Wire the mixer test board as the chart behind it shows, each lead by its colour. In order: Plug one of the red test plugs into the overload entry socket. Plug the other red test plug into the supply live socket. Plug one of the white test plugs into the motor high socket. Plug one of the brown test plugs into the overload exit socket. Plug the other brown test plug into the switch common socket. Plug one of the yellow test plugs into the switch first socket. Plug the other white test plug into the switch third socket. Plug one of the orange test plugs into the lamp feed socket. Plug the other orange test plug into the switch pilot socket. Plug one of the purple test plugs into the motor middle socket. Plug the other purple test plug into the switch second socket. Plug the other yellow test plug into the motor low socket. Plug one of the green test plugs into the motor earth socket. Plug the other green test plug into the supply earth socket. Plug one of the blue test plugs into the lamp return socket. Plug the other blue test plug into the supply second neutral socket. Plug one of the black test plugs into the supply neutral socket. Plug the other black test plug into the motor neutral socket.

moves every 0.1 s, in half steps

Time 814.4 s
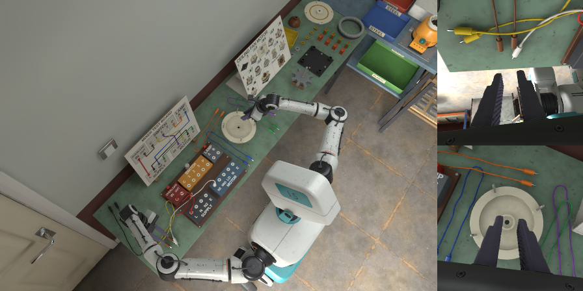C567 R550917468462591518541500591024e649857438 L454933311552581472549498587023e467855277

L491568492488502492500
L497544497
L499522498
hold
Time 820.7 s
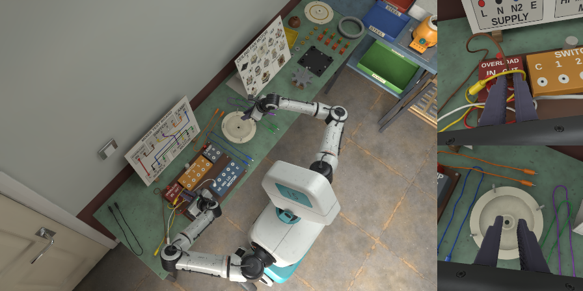C567 R550917468462591517541500591024e649857438 L471939370442566548564500577012e469863284

L500514500
hold
hold
hold
L500514497496500498500
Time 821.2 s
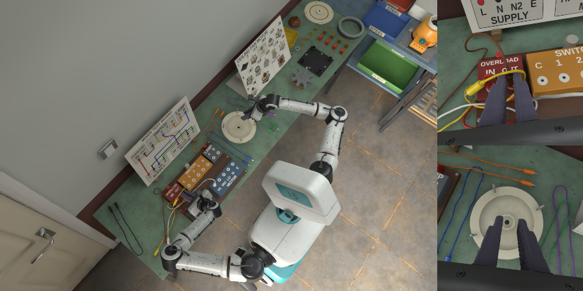C567 R550917468462591518541500591024e649857438 L471940371442565548564500577012e469864284

L501524494495500497500
L502532490495500494500
L504538486492498493500
L504536486491498492500e502504506
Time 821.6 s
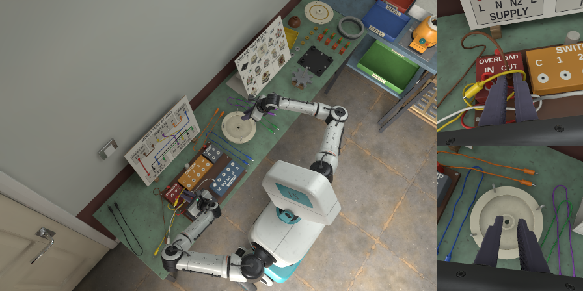C567 R551916468462591518541500591024e649857438 L471942371442566548564500577012e469865284

L504528486e501498504
L502516493496500495500e500496503
L500502497500500500500
L499500498500500500500
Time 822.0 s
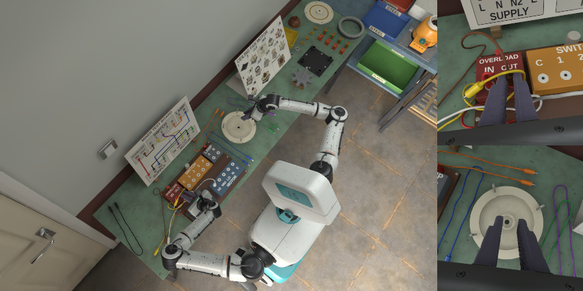C567 R550917468462591517541500591024e649857438 L471942371442566548563500577012e469864285

hold
hold
hold
hold
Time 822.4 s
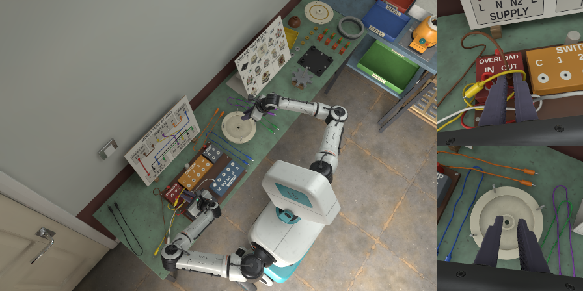C567 R550917468462591517541500591024e649857438 L471942371442566548564500577012e469864285

L499498498500500500512
hold
hold
hold
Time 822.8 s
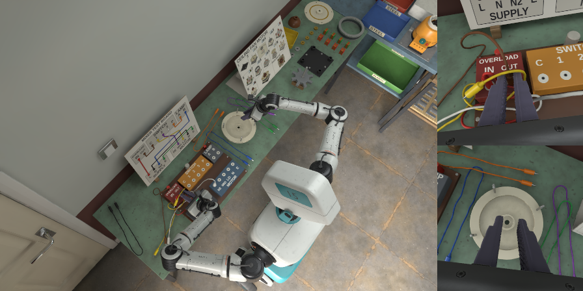C567 R550917468462591517541500591024e649857438 L471942370442566548564500577021e469864284

L500500500
hold
L502500499
L507492492
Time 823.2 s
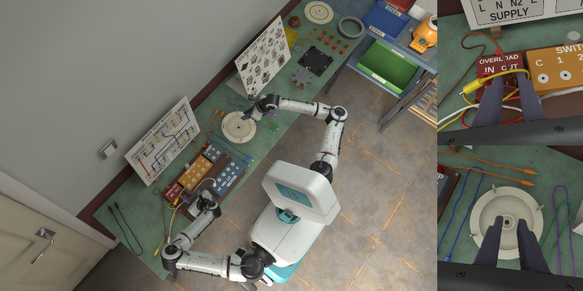C567 R550917468462591517541500591024e649857438 L471942370442566548564500577023e469864285

L519478482
L539454469
L557432456496500501500e495474497
L564418448486502501500e495460509
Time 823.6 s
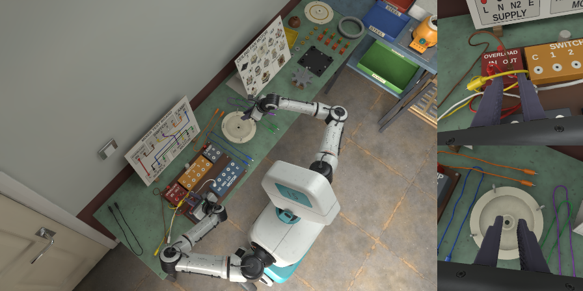C567 R550917468462591517541500591024e649857438 L479932364442567547564501577024e468861282

L546418445470504498500e496438514
Re500500500 L495440443447508494500e493420488
Re502498499 L451464439430514490500e496418467
L434482440427518482500e499432467
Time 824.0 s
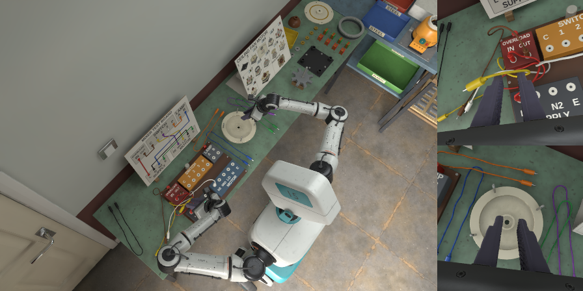C567 R550917468462591517541500591024e649857438 L479919351447582524569525568024e467846280

Re500508500 L434494440427520477500e502452483
L436500443431522471500
L439508444434524469500
L440522445435524465500
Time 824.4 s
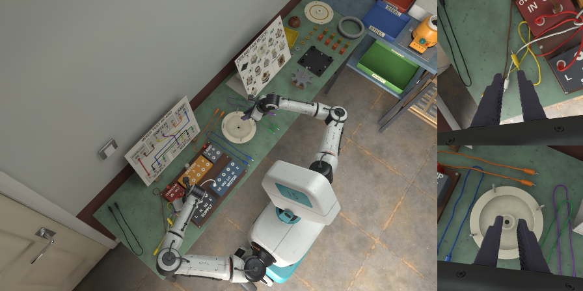C567 R550917468462591517541500591024e649858438 L465919338466593484585537537024e467839279

L444538447439524459500
L455556457444522456500
L462570466449520456500
L474576477460518460500
